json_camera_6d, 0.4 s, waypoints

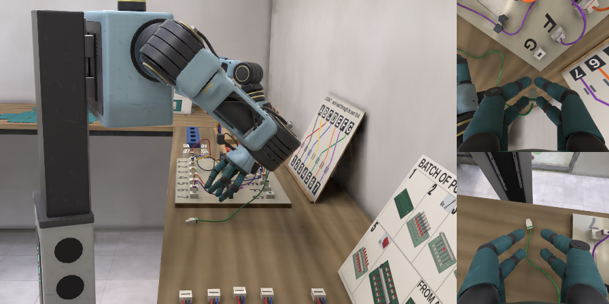R -32 100 1391, -63 78 2, -25 -22 94, 23, tips 18 -20 131, 19 20 131, -19 20 131, -19 -20 131. L 109 -9 1513, 24 97 -4, 71 -15 69, 4, tips 18 10 131, 19 -10 131, -19 -13 132, -19 13 132. Base. Camera 509, 3 -97 -24
{"right": {"position": [-0.032, 0.100, 1.391], "rotation": [-0.740, -0.586, -0.331, -0.246, -0.223, 0.943], "gripper": 0.023, "thumb": [0.018, -0.020, 0.131], "index": [0.019, 0.020, 0.131], "middle": [-0.019, 0.020, 0.131], "ring": [-0.019, -0.020, 0.131]}, "left": {"position": [0.109, -0.009, 1.513], "rotation": [-0.660, 0.190, 0.727, 0.713, -0.146, 0.685], "gripper": 0.004, "thumb": [0.018, 0.010, 0.131], "index": [0.019, -0.010, 0.131], "middle": [-0.019, -0.013, 0.132], "ring": [-0.019, 0.013, 0.132]}, "base": [0.000, 0.000, 0.000]}

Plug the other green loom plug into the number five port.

{"right": {"position": [-0.030, 0.113, 1.391], "rotation": [-0.710, -0.620, -0.334, -0.239, -0.234, 0.943], "gripper": 0.023, "thumb": [0.018, -0.020, 0.131], "index": [0.019, 0.020, 0.131], "middle": [-0.019, 0.020, 0.131], "ring": [-0.019, -0.020, 0.131]}, "left": {"position": [0.110, -0.009, 1.513], "rotation": [-0.659, 0.190, 0.727, 0.714, -0.146, 0.685], "gripper": 0.003, "thumb": [0.018, 0.009, 0.131], "index": [0.019, -0.010, 0.131], "middle": [-0.019, 0.013, 0.119], "ring": [-0.019, -0.012, 0.119]}, "base": [0.001, 0.000, -0.001]}
